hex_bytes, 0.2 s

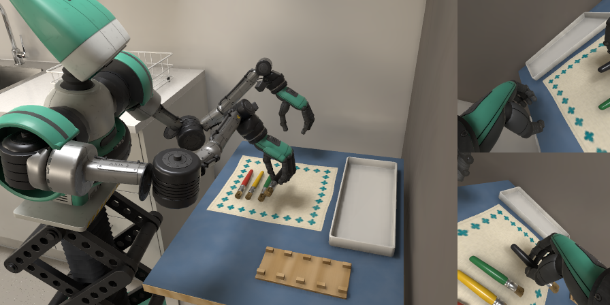R 104 631 986, 0 100 0, 97 0 -23, 14, tips 16 30 124, 21 60 125, 3 57 125, -12 54 122, -28 55 109. L 176 595 1207, -1 100 0, -93 -1 36, 44, tips 15 -18 124, 21 -76 125, 4 -76 125, -12 -77 122, -28 -79 109. Base. Camera 705, -3 49 87, 100 6 0

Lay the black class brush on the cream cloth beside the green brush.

98C7C38CE800800800FFF7F38097FC8008008008008008008008008008008008008008008008008008008B2800800800800800800800800800800800800800800800800800800
